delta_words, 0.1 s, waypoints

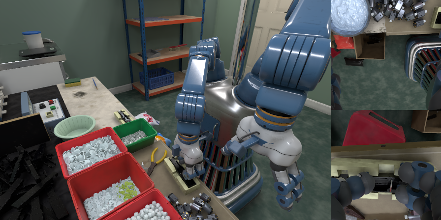R 63 468 424, 0 100 2, 45 2 -89, 24, tips 0 -24 108, 16 22 110, -15 22 110. L 179 301 264, 0 100 0, -55 0 83, 115, tips 0 72 116, 15 -71 117, -15 -71 117. Camera 510, 0 52 85, 100 1 0

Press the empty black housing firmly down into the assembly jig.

R left 1 away 1 open 1t500499500i500500500m500500500 L up 1
